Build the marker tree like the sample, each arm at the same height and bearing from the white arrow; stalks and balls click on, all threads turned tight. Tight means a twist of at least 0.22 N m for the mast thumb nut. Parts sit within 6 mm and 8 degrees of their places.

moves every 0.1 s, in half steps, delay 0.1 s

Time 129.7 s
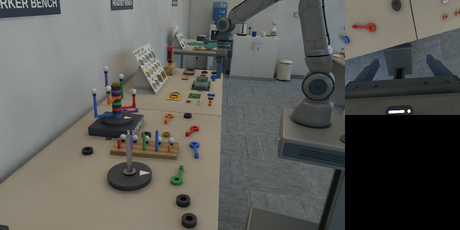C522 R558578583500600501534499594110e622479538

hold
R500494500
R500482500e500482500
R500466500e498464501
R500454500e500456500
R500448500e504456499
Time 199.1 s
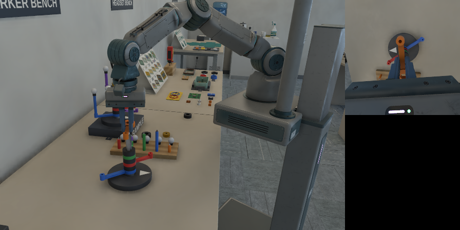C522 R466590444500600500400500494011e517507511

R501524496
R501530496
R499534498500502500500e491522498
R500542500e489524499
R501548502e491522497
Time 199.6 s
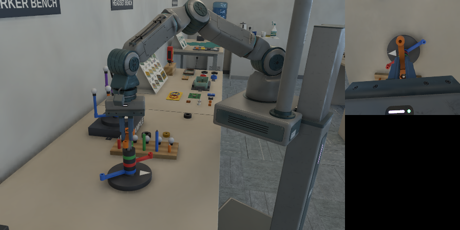C522 R466598443500600500400500494011e515512510

R502550501e490524495
R500548500
R500532500
R500514500
R502504501
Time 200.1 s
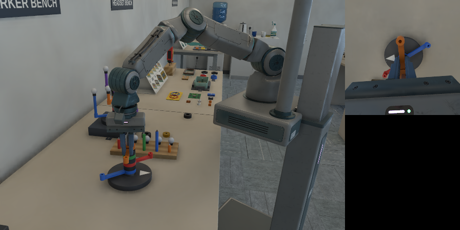C522 R466609443500600500400500494011e513517508

R501502502
hold
hold
R500500500500500500515
hold
hold
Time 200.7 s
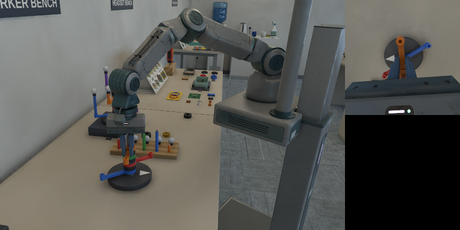C522 R466609443500600500400500494026e513517508

hold
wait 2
R502482499
R500462500
R501432502
R500410506500502500503
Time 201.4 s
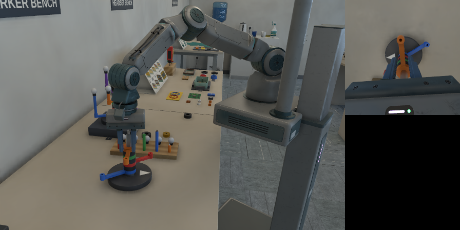C522 R466601443500600500400500494026e515513509

R502414520500512500500
R504438541500524500504
R505478572502542499500
R508516598502556499504
R510540612500564500500e510462568
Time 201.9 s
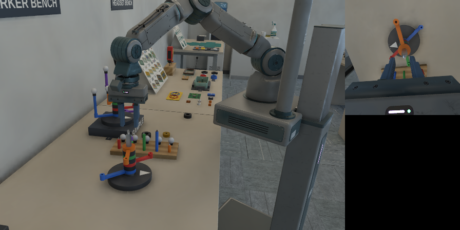C522 R467590457500600500403500524037e519499520

R510548618500568500505e509468566
R509552621500570500500
R510552618500570500505
R510552618500570500500
R511550620502570499505
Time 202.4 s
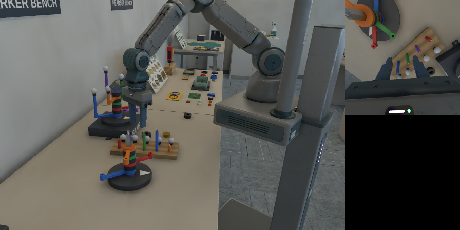C522 R469604490499600500438500578047e522492535

R511552620502570499500
R510552618500570500505
R510552616500570500500
R508552612500566500503
R508552596500556500500
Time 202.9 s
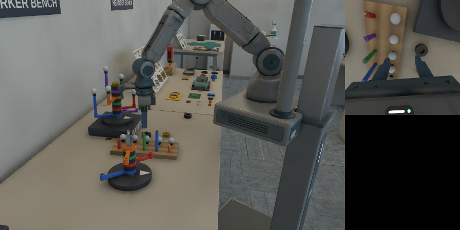C522 R472619522500600500499500600060e522492545

R507550573502542499500
R504540543502526499500
R501528518500512500500
R500514506
R501504502
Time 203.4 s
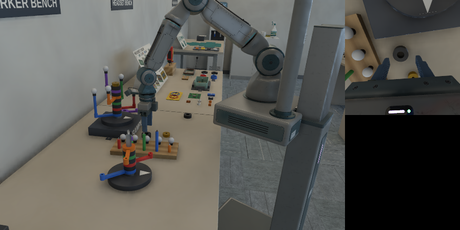C522 R473629533500600500522500598060e519497548

hold
hold
R497506497
R494516495
R494528495
R496538495
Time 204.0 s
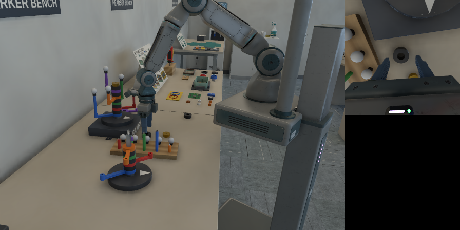C522 R472631532500600500521500598060e517500547

R497534497
R500524500
hold
hold
R500500500
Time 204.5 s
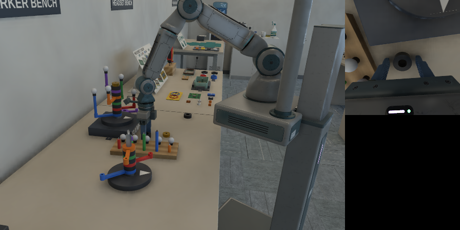C522 R472637532500600500521500598060e515503546

R500500500500500500460
R500500500500500500460
R500500500500500500460
R500500500500500500490
R500500500500500500490
R500500500500500500490
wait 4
R500492500
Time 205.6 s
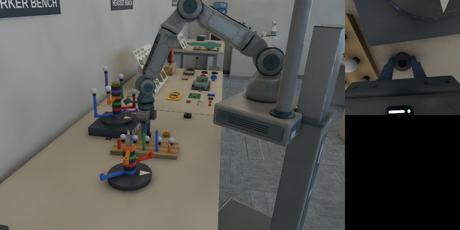C522 R471637532500600500521500598038e515504546

R501482498
R500466487500504500500
R498450473500506500500e518468490
R498436451500508500500e523462479
R496430432500512500500e527460463
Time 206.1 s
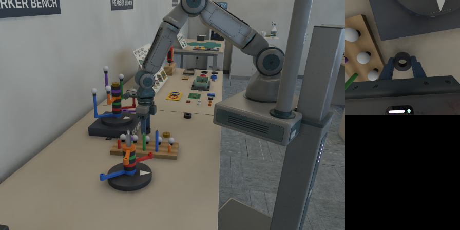C522 R471627526500600500525500597038e519496544

R494428416500516500500e527462452
R493428408500516500500e526466448
R494430404500518500500e524472447
R494434402500518500500e522478448
R493438400500518500500e519486446
